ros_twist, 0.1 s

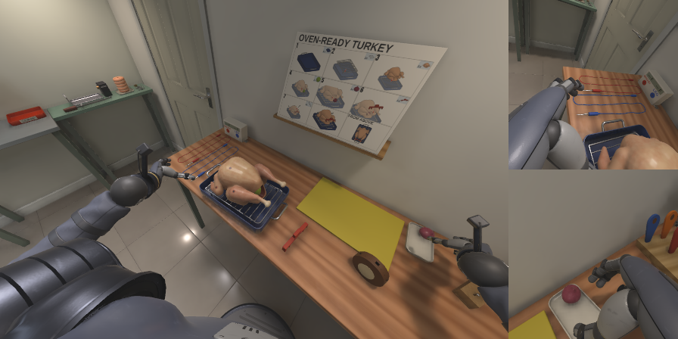R 554 -480 973, 61 13 -78, 24 -97 2, 62, tips 15 8 125, 24 85 126, 6 85 125, -10 40 66, -21 39 60. L 438 423 1092, 74 -35 -57, -33 -93 14, 96, tips 16 37 106, 21 -130 107, 4 -130 108, -12 -131 104, -30 -123 86. Base. Camera 125 28 1533, 65 25 -71, 35 -94 0

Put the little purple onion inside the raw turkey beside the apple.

right_twist: {linear: {x: 0.105, y: -0.115, z: -0.133}, angular: {x: -0.35, y: -0.05, z: -0.33}}
right_gripper: {position: 0.062}
right_thumb: {thumb_x: 0.000, thumb_y: 0.000, thumb_z: 0.000}
right_index: {index_x: 0.000, index_y: 0.000, index_z: 0.000}
right_middle: {middle_x: 0.000, middle_y: 0.000, middle_z: 0.000}
right_ring: {ring_x: 0.000, ring_y: 0.000, ring_z: 0.000}
right_little: {little_x: 0.000, little_y: 0.000, little_z: 0.000}
left_twist: {linear: {x: 0.000, y: 0.000, z: 0.000}, angular: {x: 0.00, y: 0.00, z: 0.00}}
left_gripper: {position: 0.096}
left_thumb: {thumb_x: 0.000, thumb_y: 0.000, thumb_z: 0.000}
left_index: {index_x: 0.000, index_y: 0.000, index_z: 0.000}
left_middle: {middle_x: 0.000, middle_y: 0.000, middle_z: 0.000}
left_ring: {ring_x: 0.000, ring_y: 0.000, ring_z: 0.000}
left_little: {little_x: 0.000, little_y: 0.000, little_z: 0.000}
cmd_vel: {linear: {x: 0.000, y: 0.000}, angular: {z: 0.00}}
